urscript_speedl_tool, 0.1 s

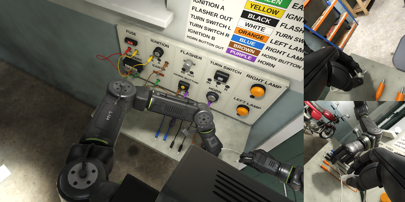R 333 734 205, -34 86 37, -73 -49 47, 4, tips 12 30 105, 20 47 105, 5 46 105, -9 36 47, -18 35 43. L 216 792 250, 0 100 0, -54 0 84, 7, tips 13 -28 105, 21 -47 105, 5 -48 105, -8 -34 50, -18 -34 45. Base. Camera 868, -1 84 54, 100 1 0

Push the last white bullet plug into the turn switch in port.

speedl(in_tool([-0.007, 0.085, 0.024, 0.00, 0.03, -0.03]), a=5) # right
rq_move(255) # right
set_thumb([0.000, 0.000, 0.000]) # right
set_index([0.000, 0.000, 0.000]) # right
set_middle([0.000, 0.000, 0.000]) # right
set_ring([0.000, 0.000, 0.000]) # right
set_little([0.000, 0.000, 0.000]) # right
speedl(in_tool([0.036, 0.112, -0.100, -0.08, -0.50, 0.08]), a=5) # left
rq_move(255) # left
set_thumb([0.000, 0.000, 0.000]) # left
set_index([0.000, 0.000, 0.000]) # left
set_middle([0.000, 0.000, 0.000]) # left
set_ring([0.000, -0.005, -0.014]) # left
set_little([-0.003, -0.009, -0.013]) # left
set_base([0.000, 0.000, 0.00])
